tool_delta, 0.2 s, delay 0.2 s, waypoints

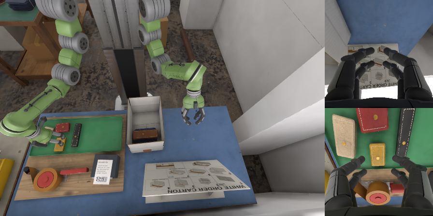R -538 822 221, 0 100 0, 100 0 7, 62, tips 18 -39 147, 18 39 147, -18 39 147, -18 -39 147. L 187 680 303, 13 89 -43, 99 -10 9, 20, tips 18 18 147, 18 -18 146, -18 -18 146, -18 18 146. Base. Camera 1713, 5 88 47, 100 -5 0

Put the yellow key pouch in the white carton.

R500500540500500500502t500499500i500500500m500500500r500499500 L500500500500500501501t500500500i500500500m500500500r500500500 B500501500
